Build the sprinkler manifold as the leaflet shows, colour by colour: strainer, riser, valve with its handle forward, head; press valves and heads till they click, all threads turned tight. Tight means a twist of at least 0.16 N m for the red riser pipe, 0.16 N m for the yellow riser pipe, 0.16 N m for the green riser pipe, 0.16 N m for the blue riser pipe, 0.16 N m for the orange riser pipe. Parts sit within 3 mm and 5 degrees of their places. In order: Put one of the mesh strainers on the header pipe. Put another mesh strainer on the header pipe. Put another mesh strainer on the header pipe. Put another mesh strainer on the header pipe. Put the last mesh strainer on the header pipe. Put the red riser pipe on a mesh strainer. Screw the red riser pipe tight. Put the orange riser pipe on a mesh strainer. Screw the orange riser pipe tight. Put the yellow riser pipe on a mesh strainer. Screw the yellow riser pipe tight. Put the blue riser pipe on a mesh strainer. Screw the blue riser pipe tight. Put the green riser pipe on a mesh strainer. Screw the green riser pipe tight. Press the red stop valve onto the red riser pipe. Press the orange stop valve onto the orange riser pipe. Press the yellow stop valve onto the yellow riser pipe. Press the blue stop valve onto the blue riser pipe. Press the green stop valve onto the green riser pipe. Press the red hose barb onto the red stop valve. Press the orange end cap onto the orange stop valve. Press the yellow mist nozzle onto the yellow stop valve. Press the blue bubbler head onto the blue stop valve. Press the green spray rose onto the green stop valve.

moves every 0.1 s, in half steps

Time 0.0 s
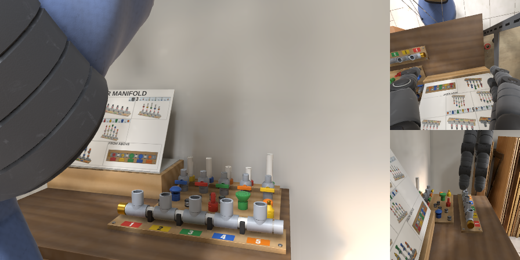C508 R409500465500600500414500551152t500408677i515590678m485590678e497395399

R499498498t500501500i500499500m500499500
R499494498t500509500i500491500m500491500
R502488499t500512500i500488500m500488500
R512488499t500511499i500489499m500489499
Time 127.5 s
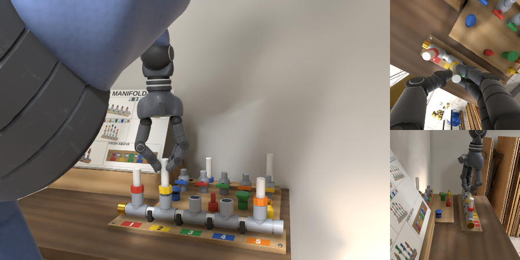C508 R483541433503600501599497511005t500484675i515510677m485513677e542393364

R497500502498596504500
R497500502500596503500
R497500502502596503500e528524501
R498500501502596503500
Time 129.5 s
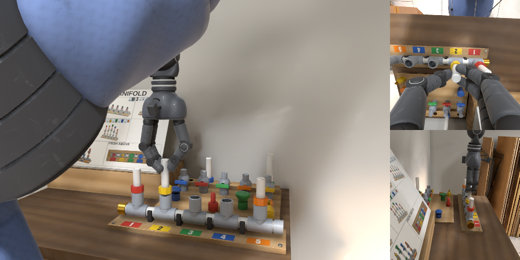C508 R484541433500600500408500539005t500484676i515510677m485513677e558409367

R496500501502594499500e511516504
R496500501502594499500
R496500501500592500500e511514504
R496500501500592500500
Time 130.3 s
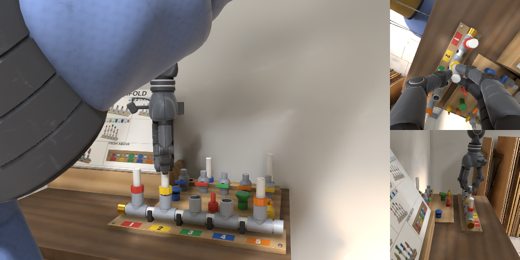C508 R483542432500600500484500599005t500484676i515510677m485513677e561413368

Rt500516493m500488495
Rt500508497i500494497m500494498
Rt500499500i500501500m500501500
R497500500500494500500t500498500i500502500m500502500
R497500500500484500500t500497500i500503500m500503500
R498500501500454497500t500497500i500504500m500504500
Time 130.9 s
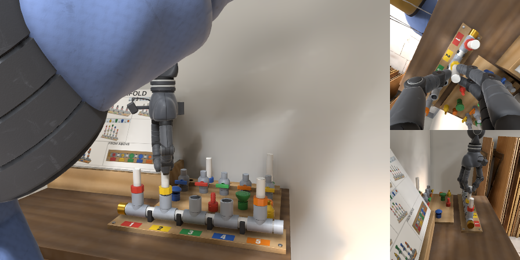C508 R484542433500600500474500597011t500480676i515512677m485515677e561413368

R500498500500422497500t500496500i500509500m500505500e494492499
R500498500500408500500t500496500i500510501m500505501e495488494
R498498501500406500500t500498500i500508501
R498498501500406500500i500503501e495492496
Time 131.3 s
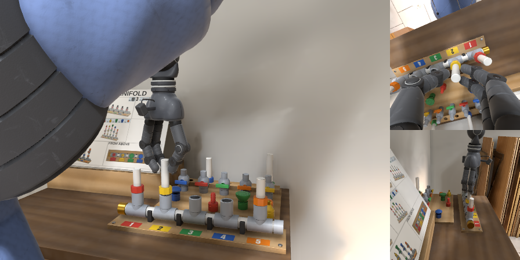C508 R484542433500600500418500557022t500477676i515522678m485520678e559411368

R498498501500406500500
R498496501500406500500i500499500m500501500e492490493
R498498501499406498500
R496498501500406497500e492490499
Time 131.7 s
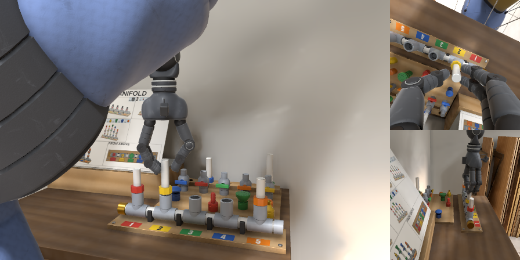C508 R484542433500600500401500488022t500476676i515522678m485521678e557408367

R496498501500406500500
R497496502500406500500e494490495
R497498502500406500500
R494498499500406500500e492488496
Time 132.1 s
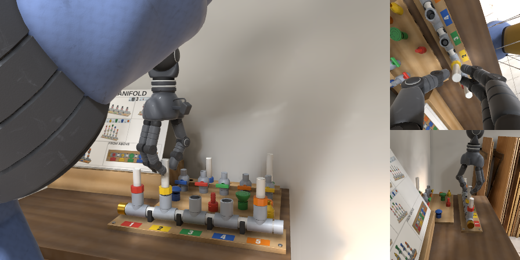C508 R484542434500600500434500425022t500476676i515522678m485521678e555405366

R494498499500406500500
R496496501502404499500e492490496
R496498501500406500500
R494498499500406500500e490488497
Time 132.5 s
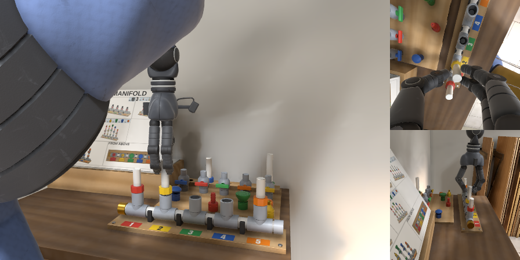C508 R483542434500600500501500400022t500476676i515522678m485521678e552403366

R496498498500406500500
R496498498500406500500e489488496
R496498498500406500500
R493496498502406499500
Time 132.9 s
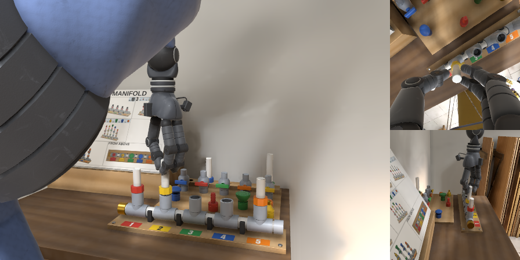C508 R483542434500600500567500426022t500476676i515522678m485521678e549399365

R495498496502406499500e488488497
R498498497500406500500
R496498498500406500500e488488497
R498498497500406500500
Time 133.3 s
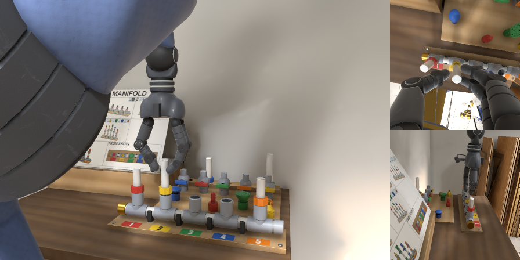C508 R483542433500600500599500489022t500476676i515522678m485521678e546396364

R498498497499406498500
R498498497500406500500e488488497
R498498497500424500500
R498496497500462500500
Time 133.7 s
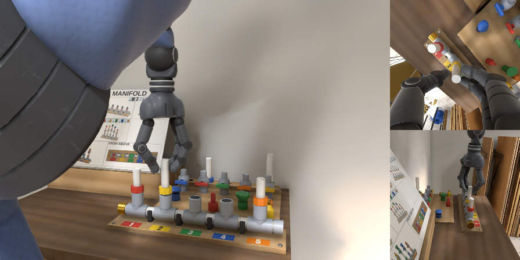C508 R483542433500600500587500549022t500476676i515522678m485521678e543393364

R497498500500490500500
hold
hold
Rt500504500i500495500m500496500
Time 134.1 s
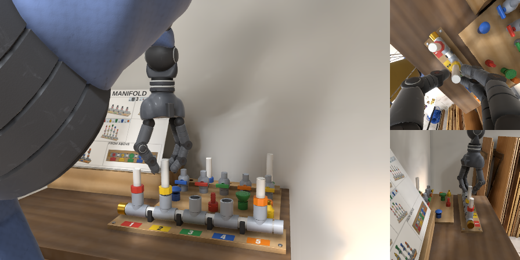C508 R483542433500600500587500550022t500477676i515521678m485521678e543393363

R496498498500502500500
R496498498500504500500i500495500m500496500
Rt500504500i500495500m500496500
R497498500500502500500i500495500m500496500
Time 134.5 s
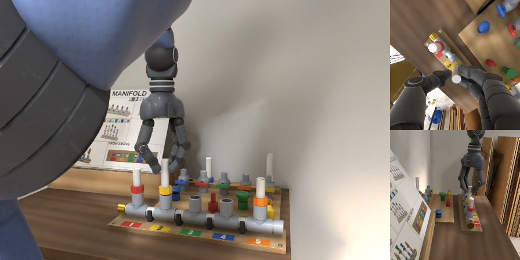C508 R483542433500600500588500548012t500482676i515515678m485517678e543393364

R497498500500502500500t500504501i500495500m500495500
R497498500500504500500t500500501i500499500m500499500
R497498500500510500500t500506497i500495497m500495497
R496498501500542500500t500513493i500490495m500490495
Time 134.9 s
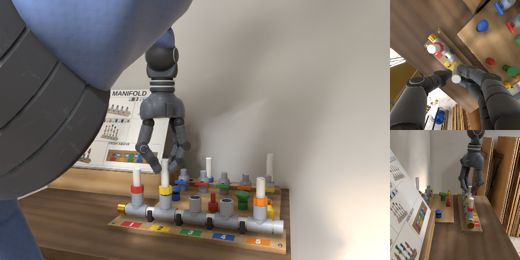C508 R483542433499600500592501540008t500483676i515513678m485515678e543393363

R496498501502578499500t500518491i500486494m500486494e511512504
R497496502502592499500
R497496502500594500500e515516503
R498496501500596500500m500487495
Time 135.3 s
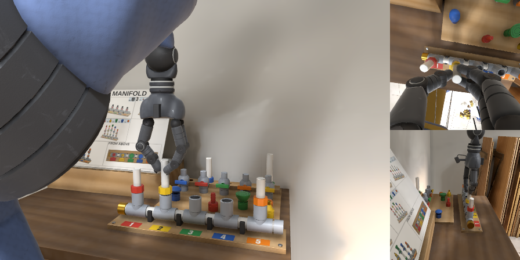C508 R483542433500600500596500472006t500485675i515512677m485514677e546396364

R498496501500596500500e518518504
R498496501500594500500
R498496501500594500500e517516502
R498496501500596500500
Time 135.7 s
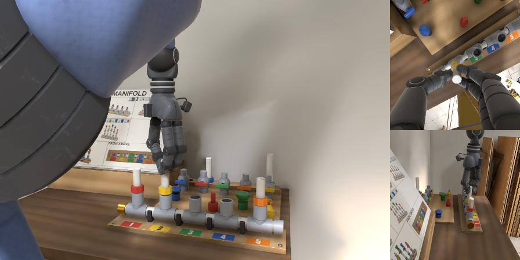C508 R483542434500600500553500415006t500485675i515512677m485514677e549399365

R498496501500596500500e517516502
R498496501500596500500
R497496500502596499500e516516501
R499496498502594499500
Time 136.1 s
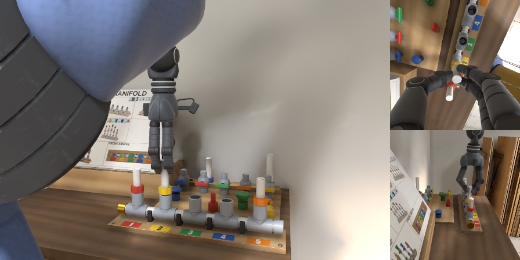C508 R484542434500600500482501402006t500485675i515512677m485514677e552403366

R499496498500594500500e516514501
R497496500501596502500
R497496500500596500500e516514501
R497496500500594500500
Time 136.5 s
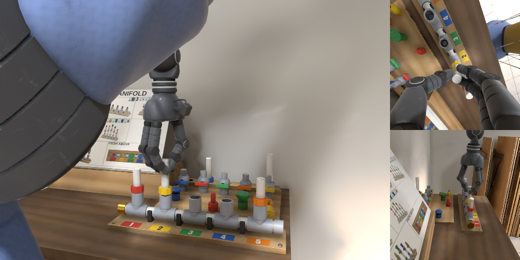C508 R484542434500600500421500439005t500485675i515512677m485514677e555406366

R496496498500594500500e514514502
R496496498500596500500
R496496498502596499500e511514502
R496496498502594499500
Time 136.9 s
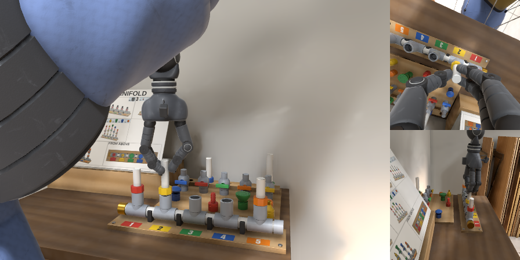C508 R484542433501600500400501508005t500484675i515512677m485513677e557408367

R494496499500592500500e511514502
R496496501500592500500
R494496499500592500500e511514502
R494496499500592500500
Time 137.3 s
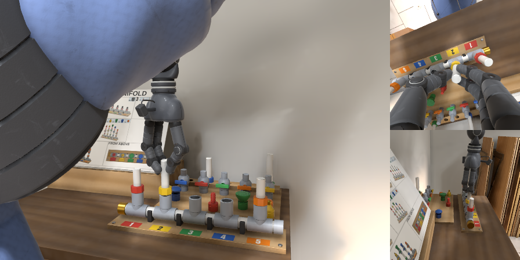C508 R484543432500600499430501571005t500484675i515512677m485513677e559411368

R496496501502592499500e512514503
R496496501502590499500
R496496501500582500500e508512501
R496496501500548500500
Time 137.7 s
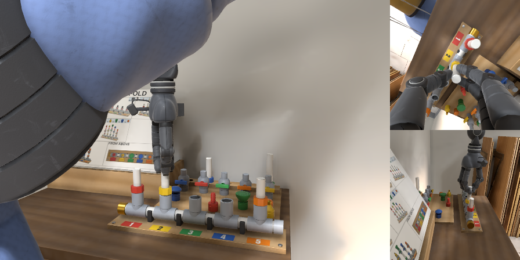C508 R484543432500600499485501599005t500484675i515512677m485513677e561414369

R496496501502516499500
hold
hold
R497494502500498500500t500512495i500492497m500492497
R497494502500496500500t500504499i500498499m500498499
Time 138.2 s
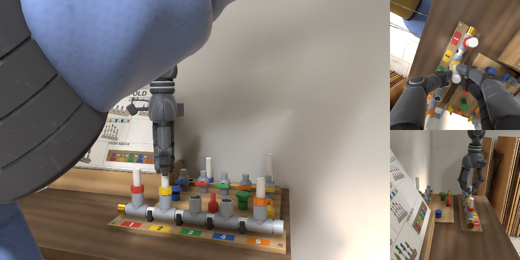C508 R484543432501600500488500599006t500484676i515512677m485513677e560414369

R498496501500492500500t500499500i500501500m500501500
R497496500500484500500t500498500i500502500m500502500
R498496501500454500500t500497500i500503500m500504500
R498496501500422500500t500497500i500504500m500504500e498492494
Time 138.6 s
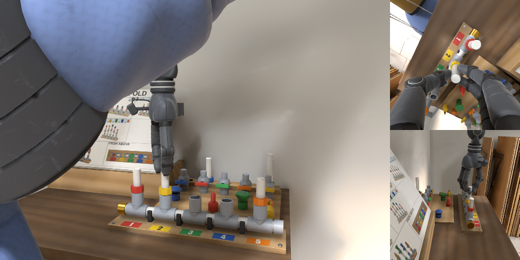C508 R484542433500600499470501595011t500481676i515514678m485516677e561414369

R500498500500410500500t500497499i500504500
R500498500500408500500i500502500e495488494
R500498500500408500500t500500499i500504500m500502500
R498496501502408499500t500500501m500502500e495490496
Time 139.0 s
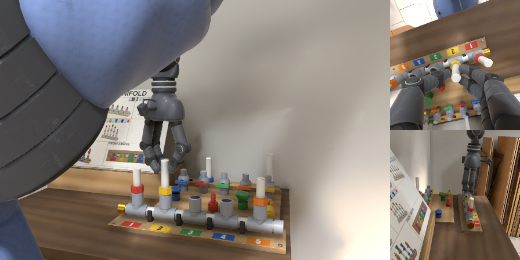C508 R484542433500600500416500553017t500478675i515518678m485519677e559411367

R498498501502410499500t500499501i500503500m500502500
R497498502499410498500m500502501e493490498
R496500501499408498500i500501501
R496498501500408500500e494490495
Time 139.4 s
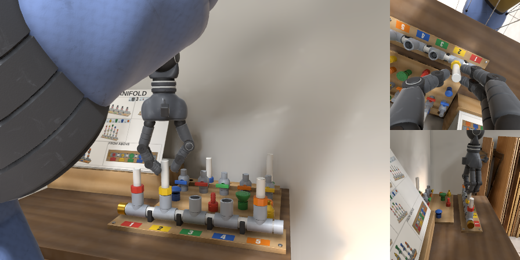C508 R484542433501600500401501486021t500477676i515521678m485521678e557408367

R498496501500408500500i500501500
R498496501500408500500e494490495
R496498501500408500500
R494498502500406500500e492490499
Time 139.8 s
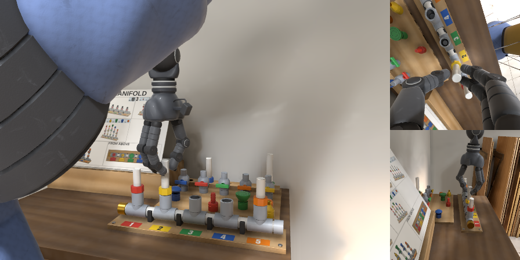C508 R484542434500600500434500425021t500477676i515521678m485521678e555405366

R496498501500404500500
R494498499502404499500e490488497
R493498498502406499500
R494496499500406500500e489490496
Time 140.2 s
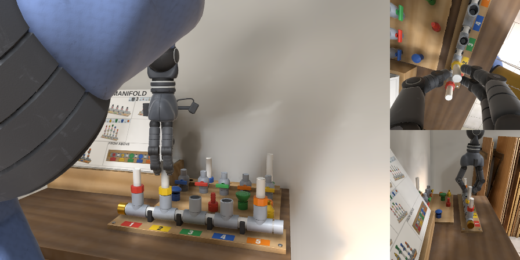C508 R483542434500600501502501400021t500477676i515522678m485521678e552402366

R496498498500404500500
R496498498500404500500e489488496
R496496498500404500500
R496496498500404500500
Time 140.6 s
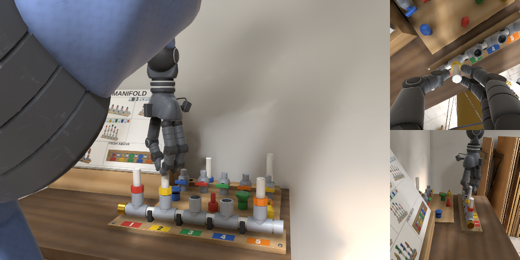C508 R483542434499600500569500428021t500477676i515522678m485521678e549399365

R495498496500406500500e489488498
R496498498500406500500
R496498498502404499500e486488498
R498498497502404499500
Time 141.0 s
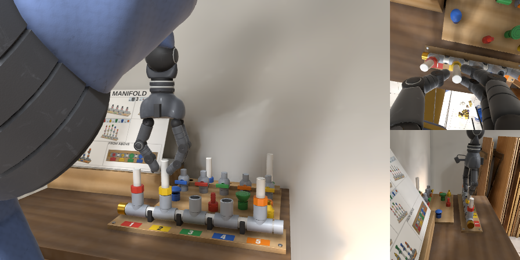C508 R483542434500600500600500493021t500477676i515522678m485521678e545396365

R498498497500404500500e486488495
R499498496499410498500
R498498497499442498500
R496498498500478500500
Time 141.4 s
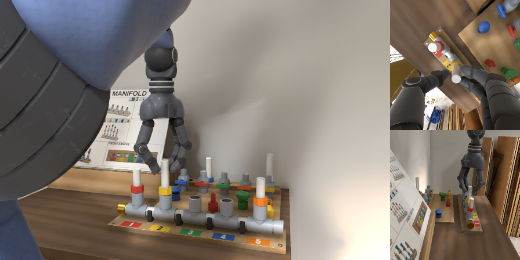C508 R483542433500600500586500552021t500477676i515522678m485521678e542393364

hold
hold
R497498500500502500500t500502500i500497500m500496500
R497498500500504500500t500504500i500496500m500495500
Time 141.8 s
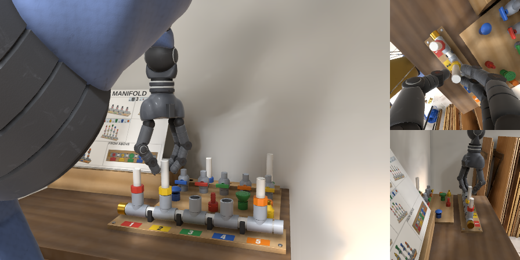C508 R483542433500600500585500553021t500478676i515521678m485521678e543393364

Ri500496500m500495500
R497496500500502500500t500504500i500495500m500495500
R497496500500502500500t500504500i500495500m500495500
R496498498500504500500t500504500i500495500m500494499
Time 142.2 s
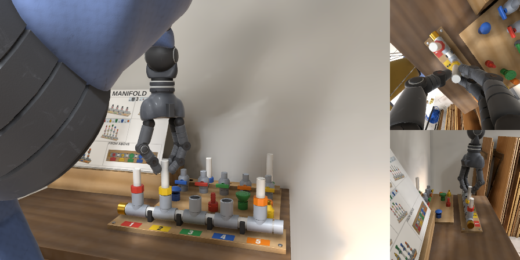C508 R483542433500600500586500551011t500482676i515515678m485516679e543393364

Rt500499500i500495500m500500499
R497498500500508500500t500503499i500498499m500496498
R496498501500542500500t500510496i500493497m500490497e505508504
R496498501500576500500t500515494i500491496m500487496
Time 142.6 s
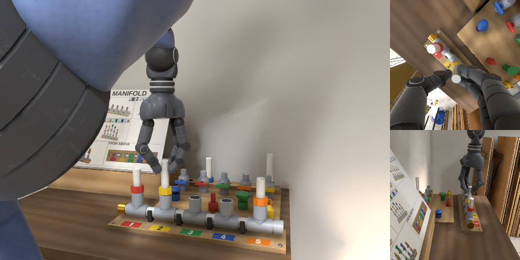C508 R483542433500600500593500537008t500483676i515513678m485515678e543394364

R497498502500590500500t500515494i500490496m500487495
R497498502500592500500t500516493i500488495m500485494e516516505
R497498502500592500500t500518492i500487494m500484493
R497498502502592499500t500517492e515516503
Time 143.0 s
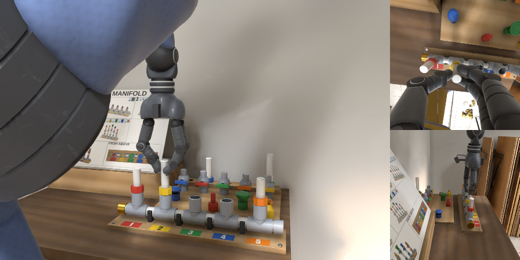C508 R483542433499600500595500469006t500485676i515513678m485514678e547397365

R498498501500594500500
R498498501500592500500e517516502
R498498501500592500500
R498496501500594500500e515516503
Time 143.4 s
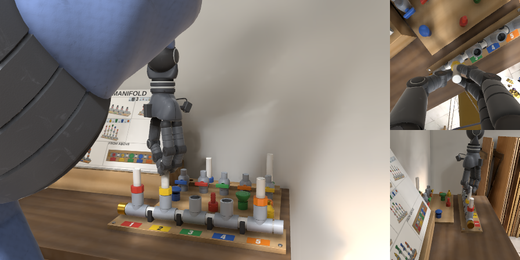C508 R483542434500600500551500414005t500485676i515513677m485513678e550400365

R500496500500592500500
R499496498502592499500e515516503
R499496498500592500500
R499496498500592500500e514514502
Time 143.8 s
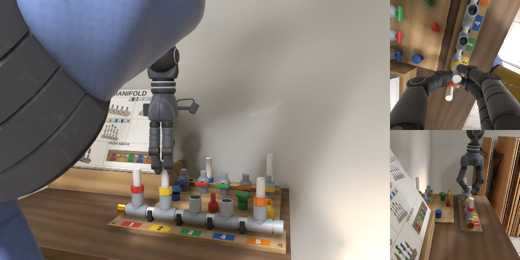C508 R484543434500600500483500401005t500485676i515513677m485513678e553403366

R499496498500594500500
R497496500500594500500e511514502
R497496500500592500500
R496496498500592500500e512514503
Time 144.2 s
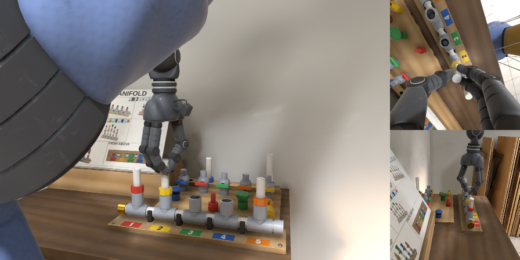C508 R484543434500600500422500437005t500485676i515512677m485513678e555406366

R496496498500592500500
R496496498502592499500e512516503
R496496498502594499500e511514502
R496496498500594500500
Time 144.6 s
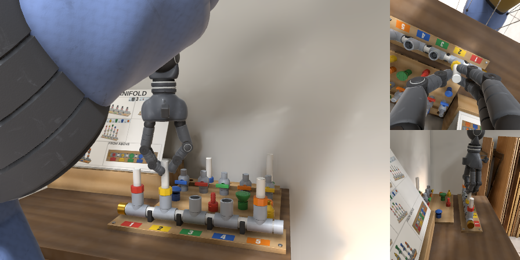C508 R484543433501600501400501503005t500484676i515512677m485513678e557409367

R494496499500592500500e514516502
R494496499500592500500e510512500
R494496499500592500500
R494496499501592502500e511514502
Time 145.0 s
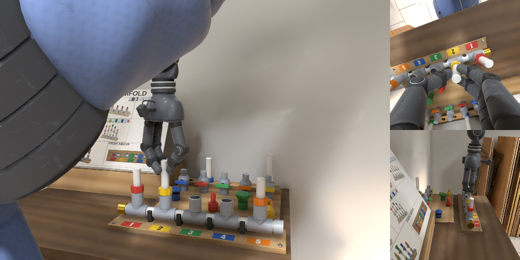C508 R484543433501600500427501568005t500484676i515512677m485513678e559412368

R494496499501592502500
R494496499500592500500e511516504
R496496501500576500500
R496496501500538500500
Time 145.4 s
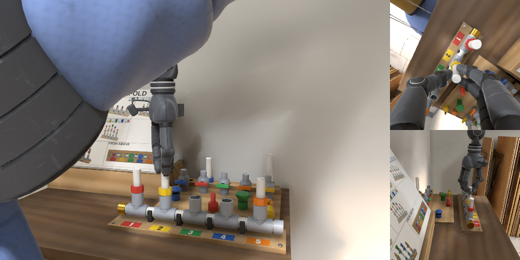C508 R484543432500600499484501599005t500484676i515512677m485513678e561414369

hold
hold
Rt500514494i500490496m500489496
Rt500506498i500496499m500496499
R496496501500494500500t500499500i500501500m500501500
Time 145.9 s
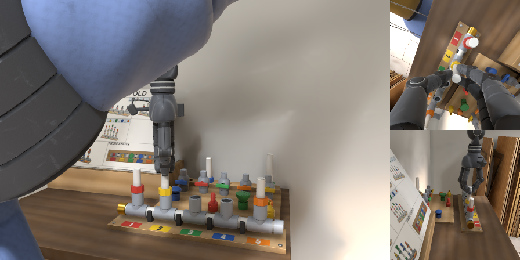C508 R484543432500600499487501599007t500484676i515513678m485513678e561414369

R497496502500484500500t500498500i500502500m500502500
R498498501502452499500t500497500i500503500m500503500e498492494
R500498500502422499500t500497500i500504500m500504500
R500496500500410500500t500495500i500507500m500507500e497490492
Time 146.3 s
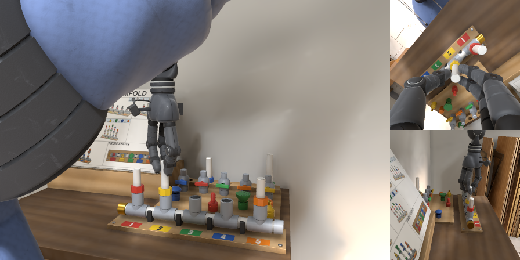C508 R484542433501600500447500585014t500479677i515516678m485517678e560413368

R500498500500408500500
R498498501500408500500t500498500e495492496
R498498501499408498500m500501500
R498498501499408498500t500501500e492490496
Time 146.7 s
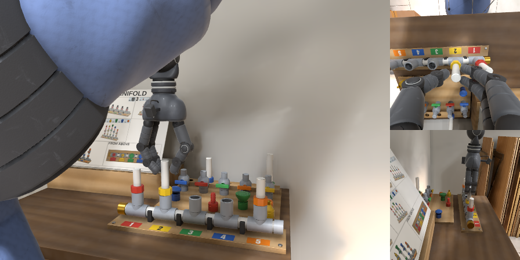C508 R484543433501600500405501530022t500476677i515521678m485522678e558410368

R497498500500408500500
R496496501500408500500e495490496
R497498502500408500500
R497498502500408500500e493490498
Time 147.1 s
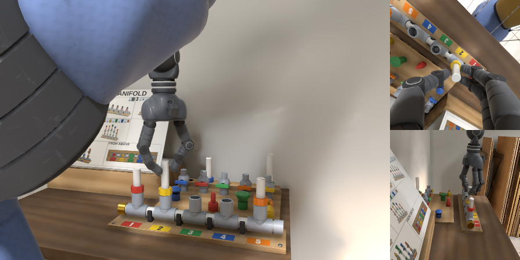C508 R484543434500600500408500460021t500477677i515521678m485522678e557408367

R497498502502408499500
R496496501502408499500e492490496
R494498499500408500500
R496498501500408500500e490490497
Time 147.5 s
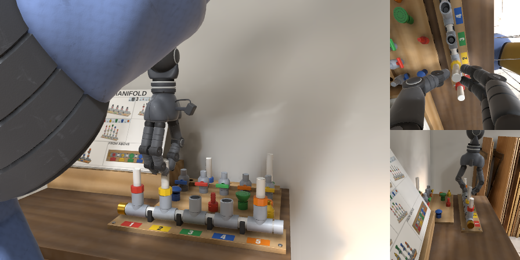C508 R484543434500600500457500410021t500477677i515521678m485522678e554405366

R496498501500408500500
R494496499500408500500e490490497
R496498498502408499500
R496498498502408499500e490490497
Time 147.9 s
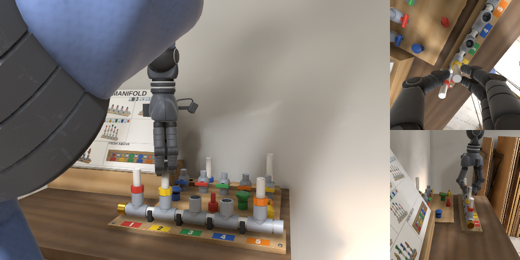C508 R483543434500600501526501404021t500477677i515521678m485522678e552402366

R496498498499408498500
R494498499499408498500e488488497
R494498499500408500500
R495496496500408500500e491488494
